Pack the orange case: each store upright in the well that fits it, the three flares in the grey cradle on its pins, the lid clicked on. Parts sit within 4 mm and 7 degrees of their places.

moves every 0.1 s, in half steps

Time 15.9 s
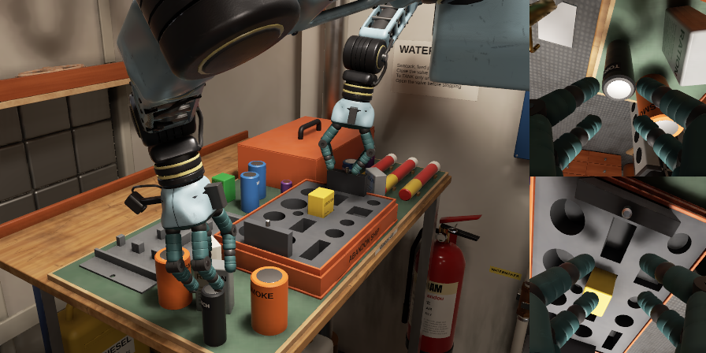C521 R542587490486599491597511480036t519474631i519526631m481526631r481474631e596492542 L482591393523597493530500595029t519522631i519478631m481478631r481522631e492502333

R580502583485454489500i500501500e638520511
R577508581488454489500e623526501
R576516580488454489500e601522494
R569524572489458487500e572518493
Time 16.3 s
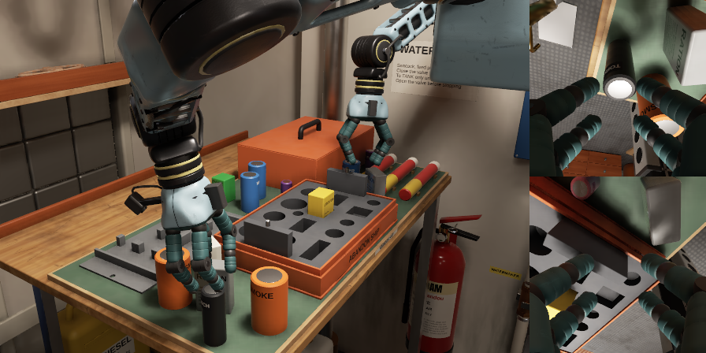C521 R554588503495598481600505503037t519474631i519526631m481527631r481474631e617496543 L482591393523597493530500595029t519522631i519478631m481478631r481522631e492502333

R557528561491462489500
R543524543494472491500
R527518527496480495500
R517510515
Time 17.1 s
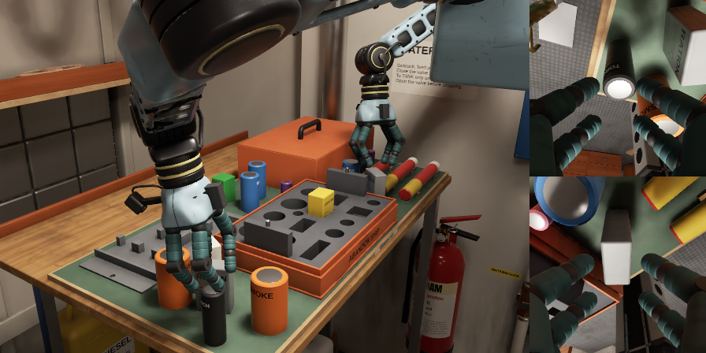C521 R563592512505597477597500523037t519474631i519526631m481527631r481474631e622498542 L482591393523597493530500595029t519522631i519478631m481478631r481522631e492502333

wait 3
R501500498
hold
hold
R501512498
R501526498
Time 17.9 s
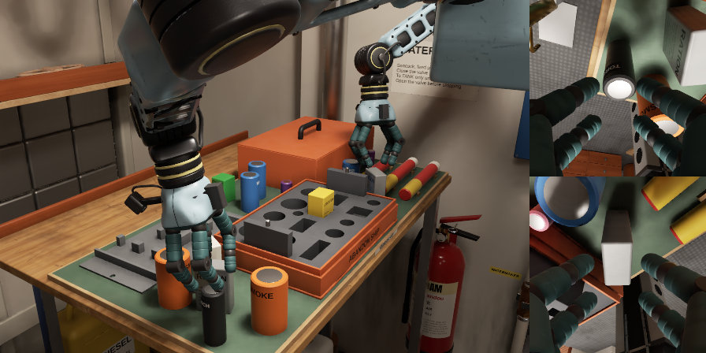C521 R563592512506597477597500523037t519474631i519526631m481527631r481474631e622498542 L482591393523597493530500595029t519522631i519478631m481478631r481522631e492502333

R501538498
R501544498t500506500i500494500m500494500r500506500
R501538498t500502500i500498500m500497500r500502500
R503530500t500506499i500491498m500491498r500509498
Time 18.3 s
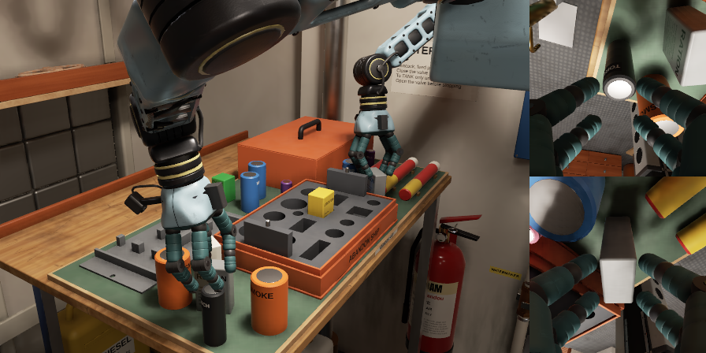C521 R563598512506597477597500523032t519476631i519524631m481525631r481476631e619500542 L482591393523597493530500595029t519522631i519478631m481478631r481522631e492502333

Rt500505500i500495500m500494500r500505500
R503508500i500495500
Rt500501500i500499500m500499500r500501500
Rt500505498i500491497m500491497r500509497
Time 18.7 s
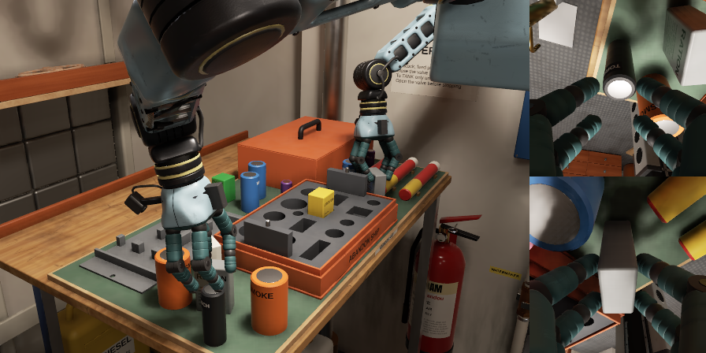C521 R563601512506597477597500523025t519479631i519521631m481521631r481479631e618501542 L482591393523597493530500595029t519522631i519478631m481478631r481522631e492502333

Rt500510496i500484494m500483494r500516494
Rt500512495i500481492m500480492r500519492
R501498498r500518493
R501488498
R501472498500502500500i500482493
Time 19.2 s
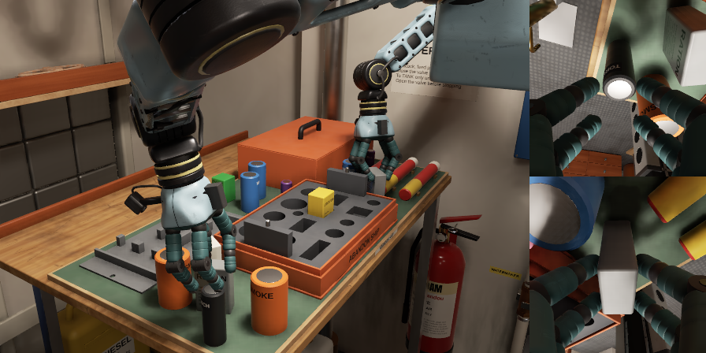C521 R563601512506597477597500523022t519481630i519519630m481519631r481481630e618501542 L482591393523597493530500595029t519522631i519478631m481478631r481522631e492502333

R503446500500506500500
R501422498500514500500
R496402492500526500500
R486394485497536500500
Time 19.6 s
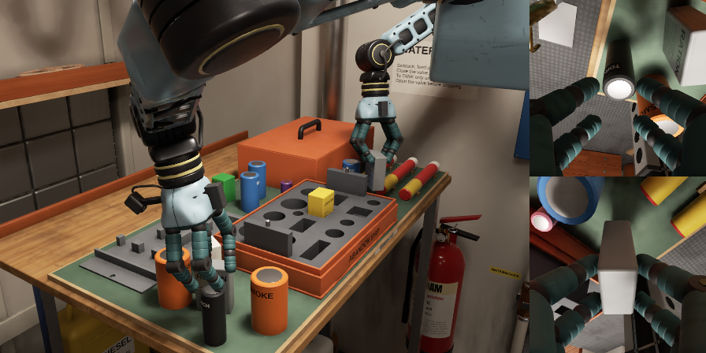C521 R562589512503597477599500514022t519481630i519519630m481519631r481481630e624498542 L482591393523597493530500595029t519522631i519478631m481478631r481522631e492502333

R470396470497544500500e518472499
R453404456498546499500
R438426442498548499500
R428448433498548499500
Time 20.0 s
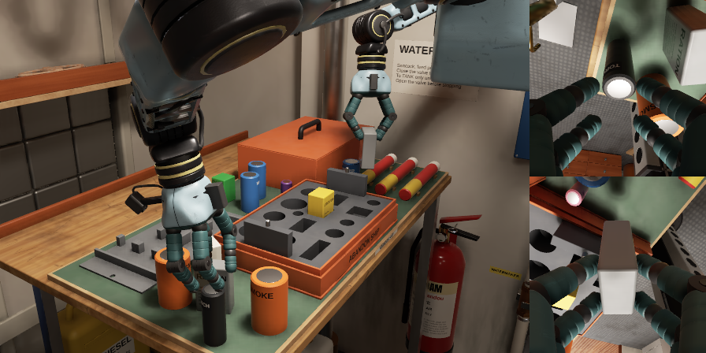C521 R555575505497597476599500489022t519481630i519519630m481519631r481481630e625494542 L482591393523597493530500595029t519522631i519478631m481478631r481522631e492502333

R421470425497548500500
R421484425497546500500
R429492431499540502500
R442500443499534502500
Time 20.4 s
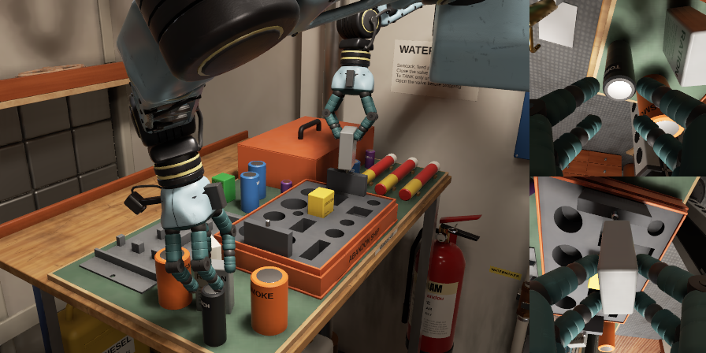C521 R542572494492597477594500466022t519481630i519519630m481519631r481481630e611493543 L481591393523597493530500595029t519522631i519478631m481478631r481522631e492502333

R463512463499528502500
R481528479499524502500e467506498
R494546491499524502500
R502560497499526502500
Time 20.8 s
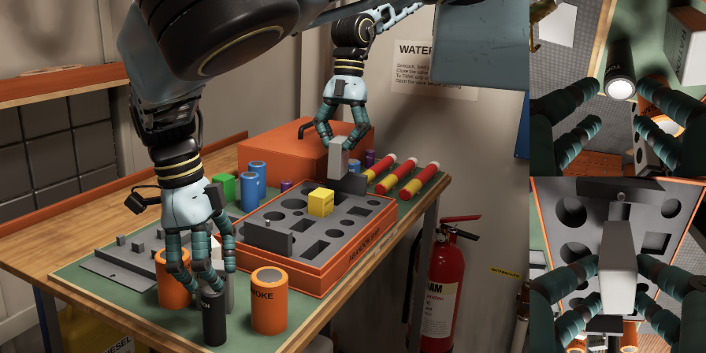C521 R538576491489597478589500454022t519481630i519519630m481519631r481481630e604494543 L481591393523597493530500595029t519522631i519478631m481478631r481522631e492502333

R503556500499524502500 L503498500
R503542500499518502500
hold
R504510498
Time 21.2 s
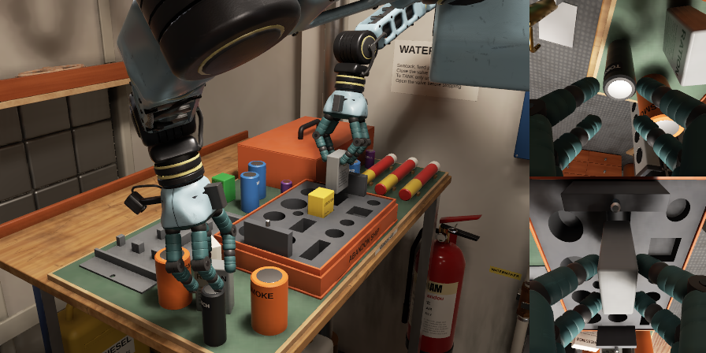C521 R538583491486597479583500445022t519481630i519519630m481519631r481481630e603498542 L481591393523597493530500595029t519522631i519478631m481478631r481522631e492502333

hold
hold
hold
R504512501500502500500t500510497 L504512501
R504526501 L503524502
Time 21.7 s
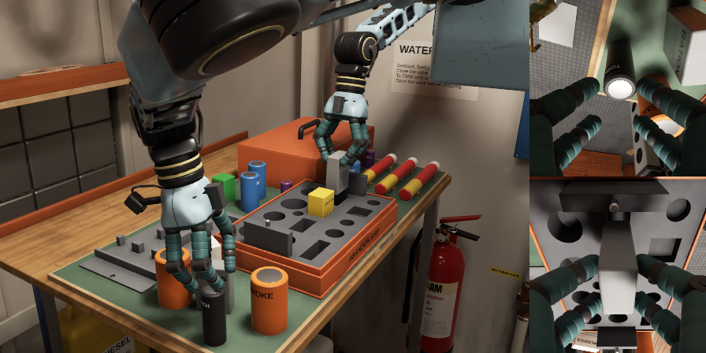C521 R538584490486597479583500444022t519481630i519519630m481519631r481481630e603498542 L482591393523597493530500595029t519522631i519478631m481478631r481522631e492502333

R504546501498502499500 L503538502
R504560501 L502542501t500494500i500505500m500505500r500495500
R502562501 L503538500
R503558500t500508497i500486495m500486494r500514495 L503528500t500494500i500505500m500505500r500495500
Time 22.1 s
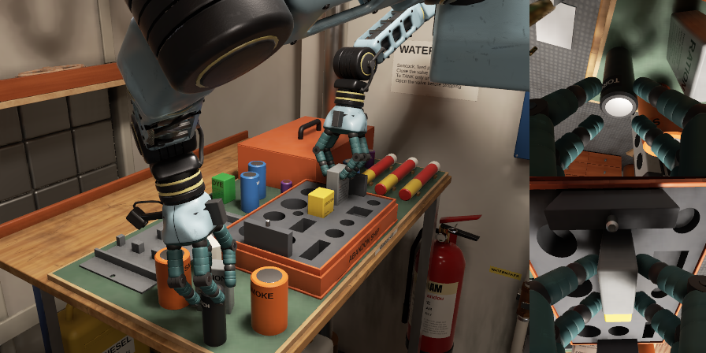C521 R538592491487597478582499443023t519481630i519519630m481519631r481481630e601502542 L482598393523597492530500595022t519518631i519481631m481481631r481519631e491505335

R503544500t500503500i500495499m500495499r500505499 L503516500t500494500i500505500m500505500r500495500
R504530498t500499500i500501500m500501500r500499500 Lt500494500i500505500m500505500r500495500
R503516500t500497500i500503500m500503500r500497500 Lt500494500i500505500m500505500r500495500
Rt500497500i500503500m500503500r500497500 Lt500500499i500505500m500499500r500495500
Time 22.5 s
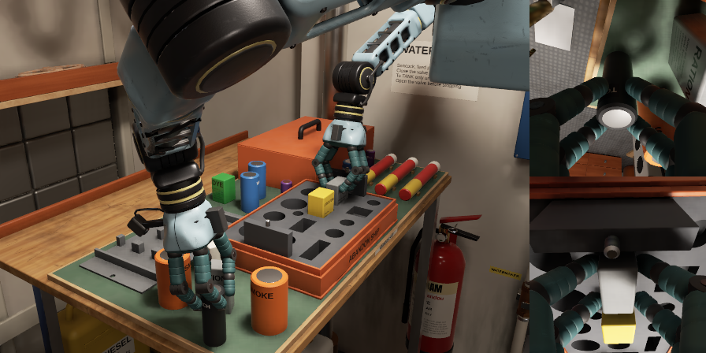C521 R538598491486597478583499444026t519479631i519521631m481521631r481479631e599505541 L482600393523597493530500595012t519513632i519485631m481484631r481515631e491505336

Lt500496498i500504498m500505498r500496498
Ri500502500m500503500r500498500 Lt500492496i500511495m500512495r500489495
Rt500498500i500502500r500498500 Lt500487495i500517492m500520492r500483492
Ri500502500r500498500 L503500500t500489496i500516493m500517493r500484493
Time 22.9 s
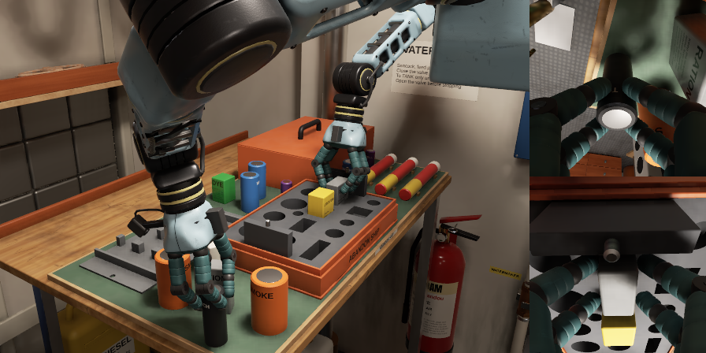C521 R538599491486597478582499443030t519477631i519523631m481524631r481477631e599505541 L482600393523597493530500595008t519511630i519487631m481486631r481513630e491506336

R503496500 L503496500t500493497i500512495m500512495r500488495
R503482500503500500500 L503486500
R503464500504500498500t500499500i500501500r500499500e499478504 L504472501
R503442500505498496500e499470504 L508448506
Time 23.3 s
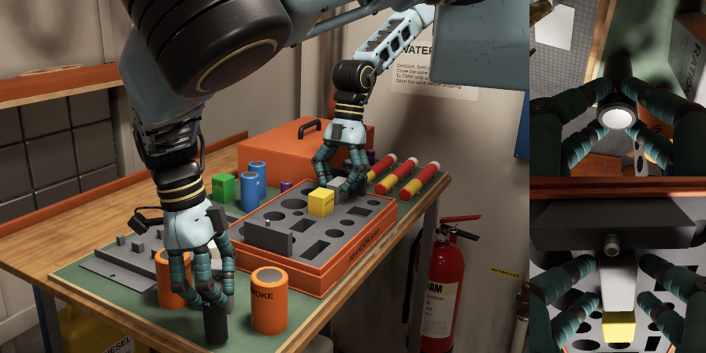C521 R538598491486597479582499443033t519475631i519525631m481525631r481475631e599504541 L482599393523597493530500595006t520510630i519488630m481487630r481512630e491505335

R503430500508496496500t500497500i500503500m500503500r500497500e498460506 L515424513
R507438510509496494500 L524400528t499493498i500513495m500512495r500487495
R514458528509496494500m500502500 L536386539t499492497i500515494m500514494r500485494
R524480562511496491500 L548392553t499490496i500517492m500516493r500484492
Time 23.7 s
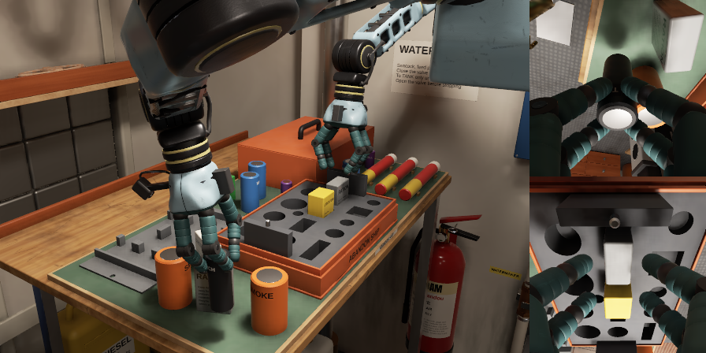C521 R539588491489598483583500445038t519473631i519527631m481527631r481473631e600499542 L484587396523597493530500595006t519510630i519488630m481487630r481512630e492501333

R538494594514494491500 L556408563500502500500m500517492r500483491
R546506620518492489500 L566436575e468504544
R552518629520492490500 L573462583r500484492
R549526623520494490500 L582482594500502500500
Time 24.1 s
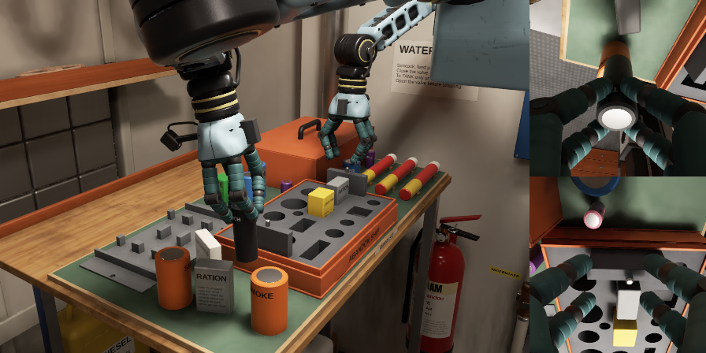C521 R545587509495599491585500448039t519472631i519528631m481527631r481472631e609496543 L494573408522597493531500595005t519509630i519488630m481488630r481511630e488501338

R543528608517494490500 L589492602
R534526582514496491500 L594498605500502500500
R525520558512496494500 L596498607
R515512533 L597500608502502501500e468538635
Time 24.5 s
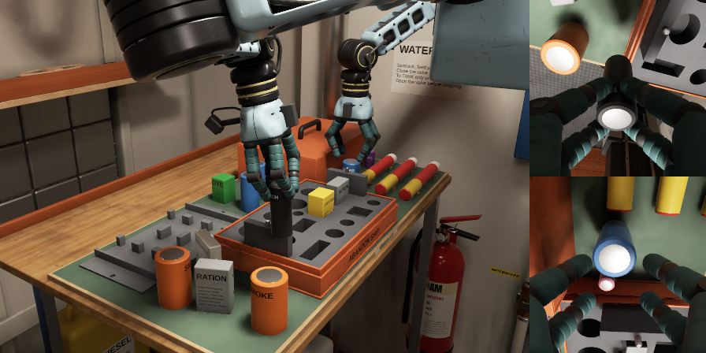C521 R550591522499600498587500450039t519472631i519528631m481527631r481472631e614497543 L505572422522597492531501595005t519509630i519488630m481488630r481511630e481507354

L597504608
L596516607502502501500
L592530602
L578540589
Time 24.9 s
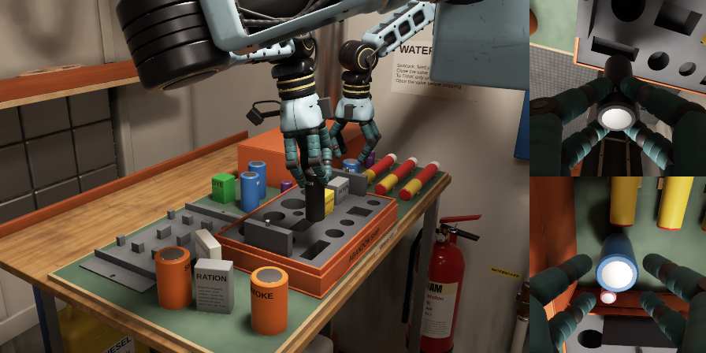C521 R552592526500600501587500451039t519472631i519528631m481527631r481472631e614497543 L520574439521597491533502595005t519509630i519488630m481488630r481511630e479514377

L566544573i501518491m501517492r501484493
L548540553
L532530534
L518520516
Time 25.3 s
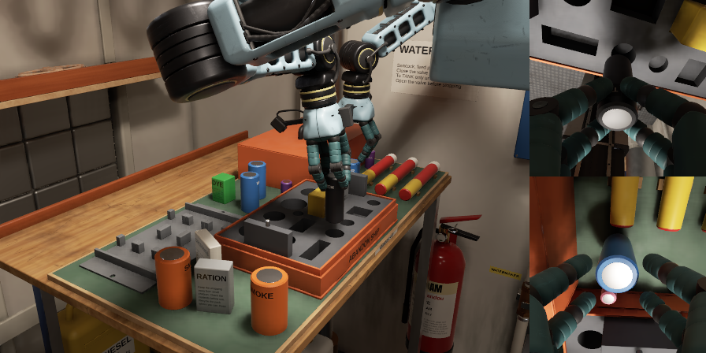C521 R552593526500600501587500451039t519472631i519528631m481527631r481472631e614497543 L531581451521597491533502594005t519510630i519488630m481488630r481511630e482519390

hold
hold
L501500498
hold
hold
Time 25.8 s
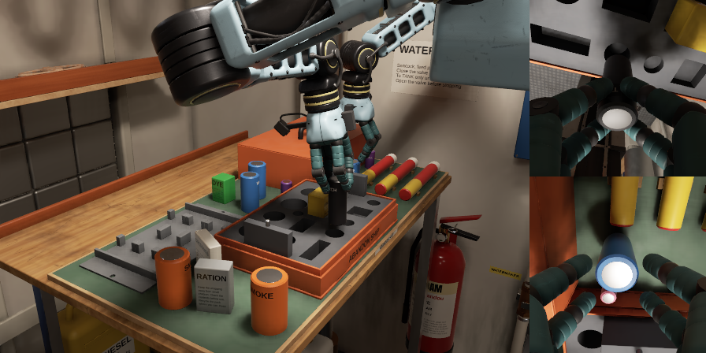C521 R552593526500600501587500451039t519472631i519528631m481527631r481472631e614497543 L532582452521597492533501595005t519510630i519488630m481488630r481511630e483520391

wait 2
L499500494
R501498496 Li501517491m501516492r501484492
Li501517491m501516492r501484492
L498498496i501517492m501516493r501484493
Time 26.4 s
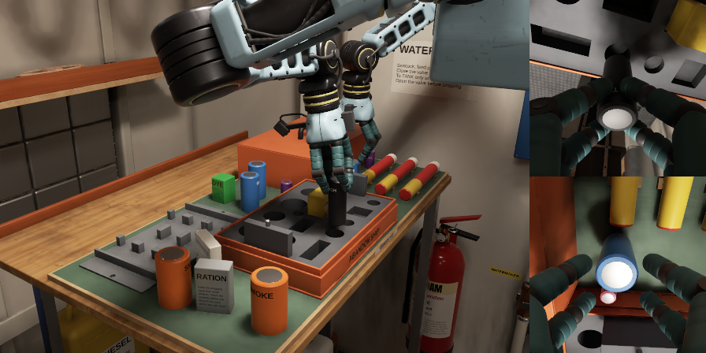C521 R552592526500600501587500451039t519472631i519528631m481527631r481472631e614497543 L532583452521597492533501595005t519510630i519489630m481488630r481511630e483520390

R500498497 L500498497i501517492m501516493r501484493
hold
Li501517492m501516493r501484493
R500500497 L500502497i501517492m501516493r501484493
R501508496 L501512496502502504500i501517492m501516493r501484493
R501518496498500499500 L501528496505502506500i501517492m501516493r501484493
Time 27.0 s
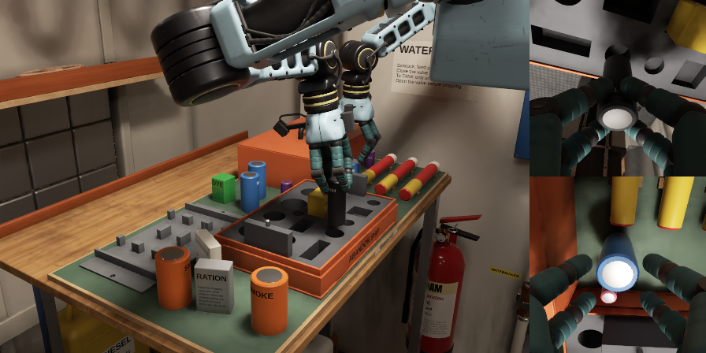C521 R551593526500600501587500451039t519472631i519528631m481527631r481472631e614497543 L531583452521598492533501594005t519510630i519489630m481488630r481512630e483520390

R501528496e476506500 L502550497505502506500i501517492m501516493r501484493
R500532497t500505500i500495500m500494500r500505500 L502564497i501517492m501516493r501484493
R500530497t500511500i500489500m500488500r500511500 L502568497i501517492m501516493r501484493
R500522497t500511500i500489500r500511500 L501562496t499492497i501513494m501512495r501488495
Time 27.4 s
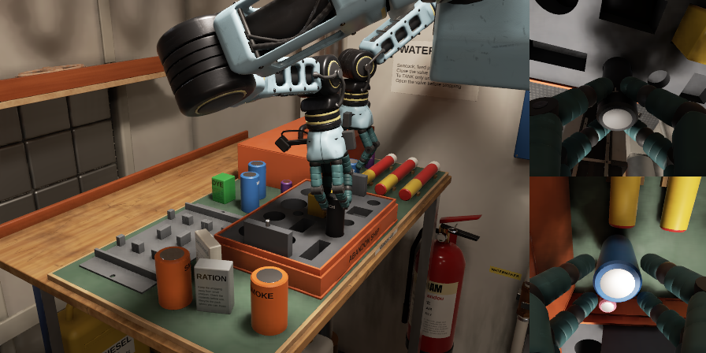C521 R551597525501600500587499451031t519477631i519524631m481523631r481476631e611498543 L531592452518598494534500594005t519510630i519489630m481488630r481512630e484523390

Rt500501500i500498500m500498500r500502500 L501548496t500497499i500505498m500504498r500496498
Rt500503499i500493498m500493497r500506498 L501532496t500501500i500499500m500499500r500501500
Rt500508497i500486495m500485494r500513495 L501518496t500503500i500497500m500497500r500503500
R501502498t500512496i500482493m500482493r500517493 Lt500505500i500495500m500495500r500505500
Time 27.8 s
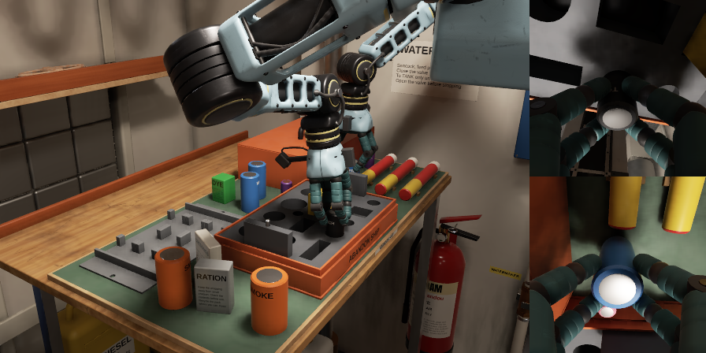C521 R551599525501600500587499451023t519480630i519519631m481518630r481481630e610499543 L532598452518598494534500594009t520511630i519486631m481486630r481513630e486526390

Rt500507497i500490496m500489496r500510496 Lt499510500i500492500m500491500r500509500
Rt500506498r500510497 Lt499511500i500491500m500491500r500510500
Ri500489496m500489496r500510497 Lt499506501i500494501m500494501r500505501
Ri500490497m500490497 Li500498501m500499501r500501501
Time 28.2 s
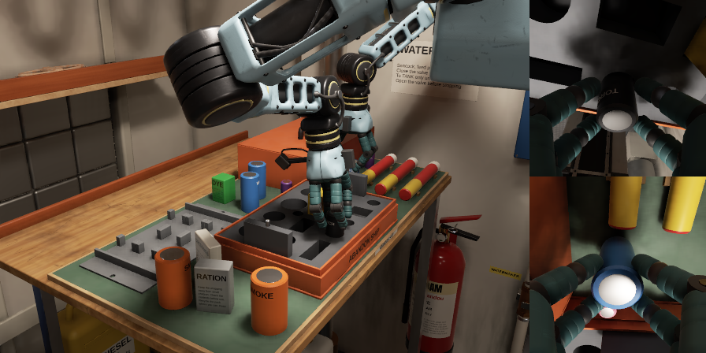C521 R551599525501600500587499451022t519481630i519519630m481518630r481481630e610499543 L532599452518598494534500594027t519522631i519478631m481478630r481522631e486526390

R501498498t499508498i500487496m500487496r500513496 L501498498i500501500
R501486498t499509497i500485495m500485495r500515495 L501484498m500502500
R501470498t499510497i500484494m500484494r500515494 L501468498i500501500
R499442494t500506498i500490497m500490496r500509497 L501450498500504500500
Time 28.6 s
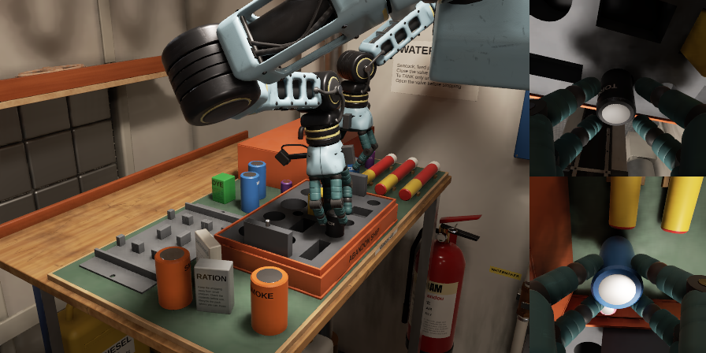C521 R551597526501600500587499451021t519481630i519518630m481517630r481482630e611498543 L531596452518598494534499594026t519521631i519479631m481479631r481521631e485525390

R496414492i500491497 L499440494t500505500i500494500m500495500r500505500
R484392481500502500500i500490496m500489496r500510496 L493450482498506499500t500514500i500486500m500486500r500514500
R471380469t499508497i500487495m500487495r500513495 L482468467498508499500m500487500
R456394455500504500500t499509496i500485494m500485494r500515494 L464486437498510499500
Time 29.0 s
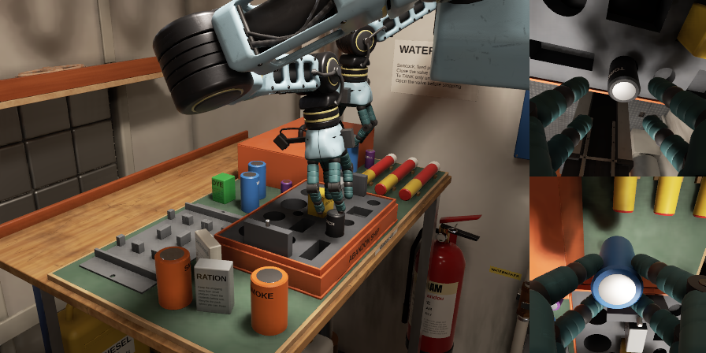C521 R549581523500600500587500450021t519481630i519518630m481517630r481482630e615494543 L530589450518598493537500593049t519533632i519468631m481468631r481532631e483522388

R444416444500504500500t499510497e447470498 L448494412500512497500
R430448429501506498500i500485494m500484494 L434498390498512496500
R420472420500508500500 L429498379498514496500
R415488413498508499500 L427500373497514498500
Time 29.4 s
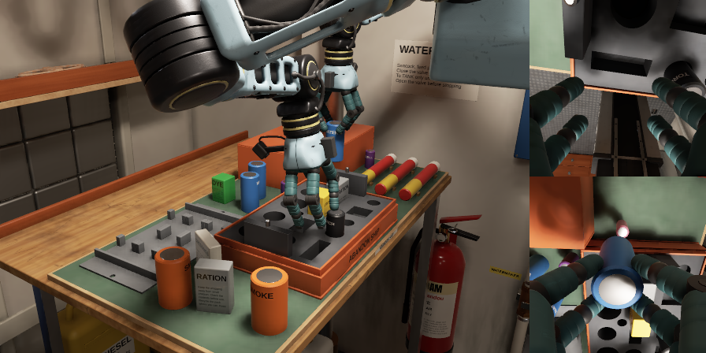C521 R538573513501600500585500447021t519481630i519518630m481517630r481482630e604490543 L520588433519598492543499590054t519535631i519465631m481466631r481535631e480517372

R416496414498508499500 L427500373497514498500
R429498428500506500500 L429502374497514498500
R445504443499506502500 L431506378497516498500
R469524465e449508482 L437510390497514498500
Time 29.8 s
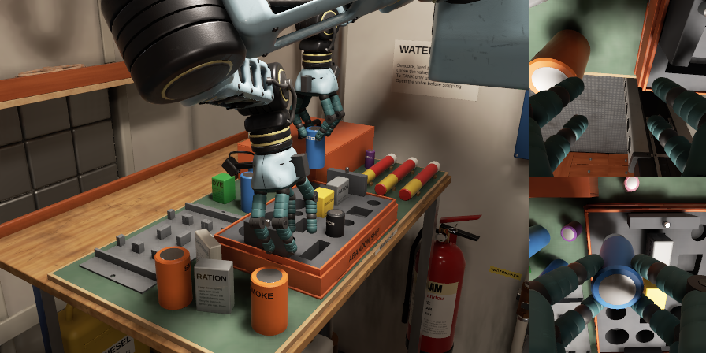C521 R526573502502600500583499444021t519481630i519518630m481517630r481482630e588491539 L508589414520597490550499587054t519535631i519465631m481465631r481535631e483510351

R486542482e469518488 L446512404497512498500
R498548493e481522491 L460510429497508498500
R501544498e489522495 L474508451498506499500
R503528502e491510496 L486506472497504500500
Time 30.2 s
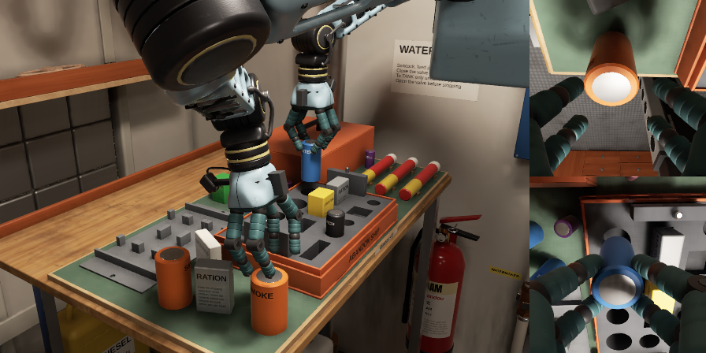C521 R525579500501600499582499443021t519481630i519518630m481517630r481482630e584494538 L502591403521597488554499584054t519535631i519465631m481465631r481535631e487505341

Re498506499
hold
R503500500
hold
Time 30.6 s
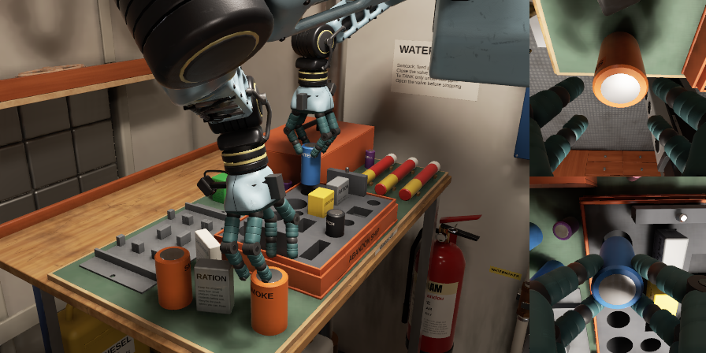C521 R525582501501600499582499443021t519481630i519518630m481517630r481482630e584494538 L501591401520597487555500584054t519535631i519465631m481465631r481535631e488504340

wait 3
L503498502
R504498501
hold
hold
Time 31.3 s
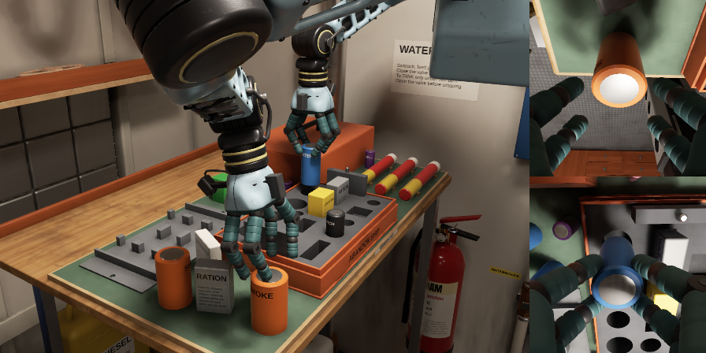C521 R525582501501600499582499443021t519481630i519518630m481517630r481482630e584495538 L501591402520597487555500584054t519535631i519465631m481465631r481535631e488504340

hold
L503500500
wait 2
R503512500 L503512500
R503528500 L503524500
R503550500 L503536500
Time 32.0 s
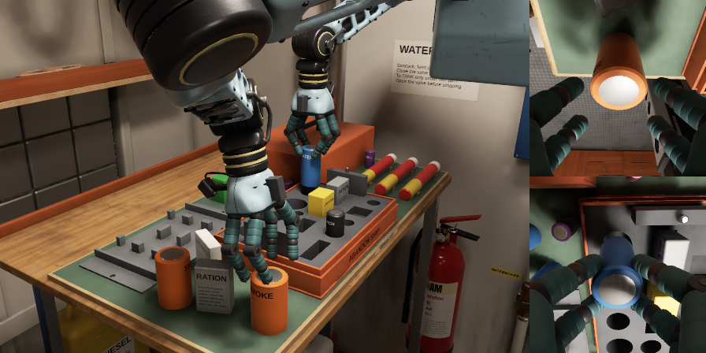C521 R525583501501600499582499443021t519481630i519518630m481517630r481482630e584495537 L501593402520597487555500584054t519535631i519465631m481465631r481535631e488505341

R503566500 L503542500t500494500i500506500m500506500r500494500
R503568500 L503538500t500496500i500502500m500502500r500497500
R503562500t500507498i501488496m501488496r501511497 L503528500t500495499i500508499m500508499r500492499
R503546500t500502499i500496499m500496499r500504499 L503516500t500495500i500504500m500504500r500495500
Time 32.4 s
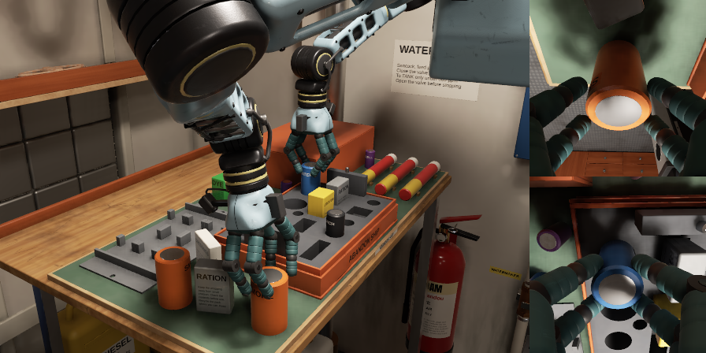C521 R525593501501600499582499443021t519481630i519518630m481517630r481482630e582501536 L501599402520597487555500584046t519531631i519469631m481469631r481531631e487508343

R504532498t500499500i500501500m500501500r500499500 Lt500495500i500505500m500505500r500495500
Rt500497500i500503500m500503500r500497500 Lt500495500i500504500m500504500r500500501
R504508498t500496500i500504500m500505500r500496500 Lt500498500i500502500m500502500r500498500
R503502500 Lt500494498i500510498m500509498r500489497
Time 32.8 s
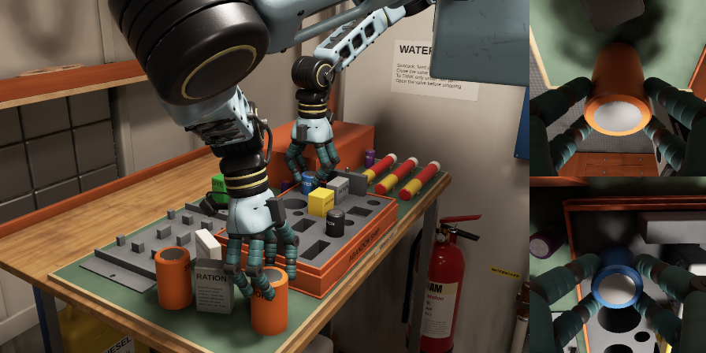C521 R525598501501600499582499443027t519478630i519521630m481520631r481479630e581503535 L501600402520597487555500584040t519528631i519472631m481472631r481529632e487508343

Ri500503500 Lt500489497i500517496m500517496r500481495
Rt500499500m500503500r500498500 Lt500486496i500521494m500520494r500479493
Rt500498500i500502500m500503500r500498500 L503500500i500520494r500481494
R503496500500498500500t499498501i500502501r500498501 L503498500t500491498i500514496m500514496r500486496
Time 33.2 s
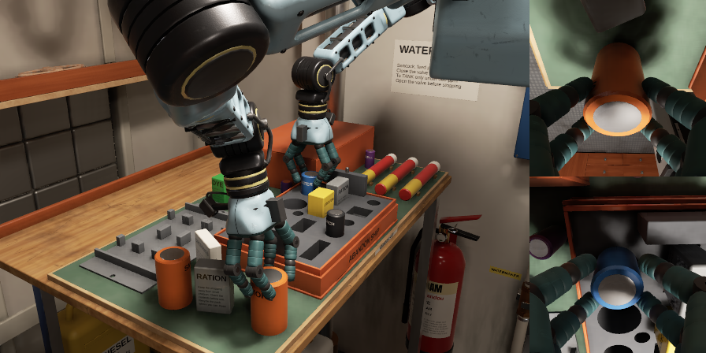C521 R525598501501600499582499443033t519475630i519524630m481525631r481476630e581503535 L501600402520597487555500584037t519526631i519473631m481474631r481526631e487508343

R503482500500496500500r500498501 L504486501i500513497m500513497r500488497
R503466500500494500500 L504470505
R503452500500488500500 L504444518t499492498
R504448501500482500500 L507420535
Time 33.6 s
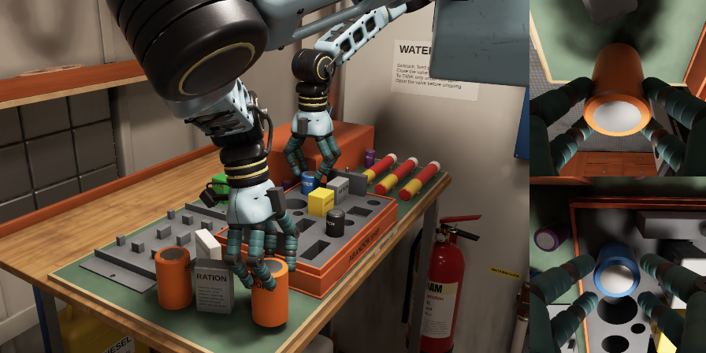C521 R525594501501600500584499446035t518474631i519526631m481525631r481474631e582501536 L501596402520597487555500584037t519526631i519473631m481473631r481526631e487507342

R510460510500478500500 L512398558i500515496m500514496r500486496
R520476524500474500500 L517388579t500490497i500517495m500517495r500484495
R541490552500466500500e543480519 L520390599t500489497i500519494m500519494r500482495
R561498579500458500500 L522402615t500488497i500520494r500482494
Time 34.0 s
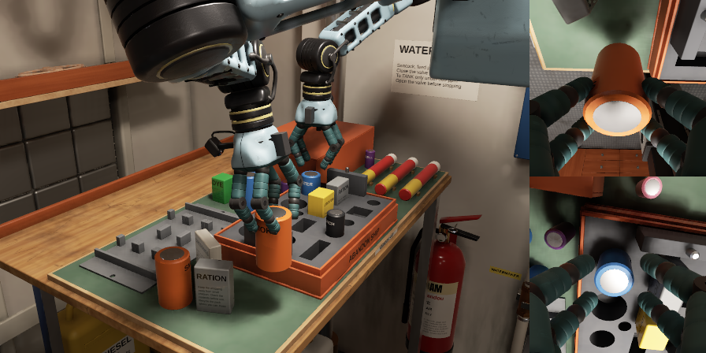C521 R529589505501600500592499461035t518474631i519526631m481526631r481474631e586498538 L503578415520597487555500584037t519526630i519473631m481474631r481526631e484505348

R577498601500452500500 L526424628m500519494e457498624
R586500610500450500500 L528446639e465506640
R589500612500448500500 L529468647500502500500e475508653
R589500612502446501500 L529482650
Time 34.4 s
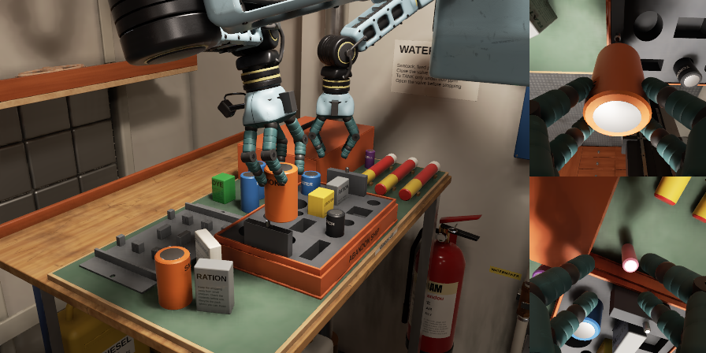C521 R541589522500600500599500487035t518474631i519526631m481526631r481474631e601494542 L507570437520597486555501583037t519526630i519473631m481474631r481526631e477506368

R588498611502446501500 L531492651
R588498611503446500500 L529496650
R588498611501446498500 L529498647
R588500611501446498500 L527500643504502501500
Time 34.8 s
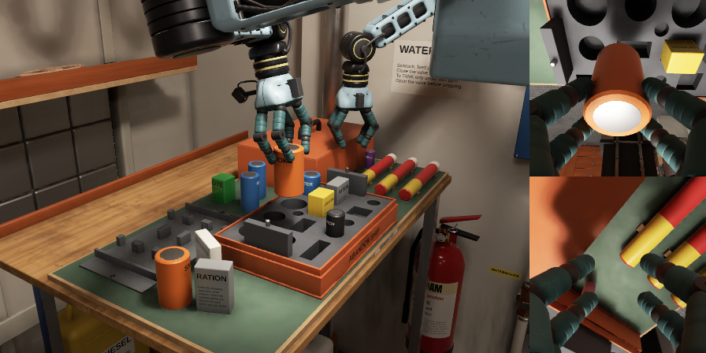C521 R555589540500600500599500516035t518474631i519526631m481526631r481474631e618493543 L511570461520597485556501583037t519526630i519473631m481474631r481526631e479508393

R588500611501446498500 L526512630
R589500609503446500500 L522528615
R587498608502446501500 L518550595
R583498603502448501500 L513564577
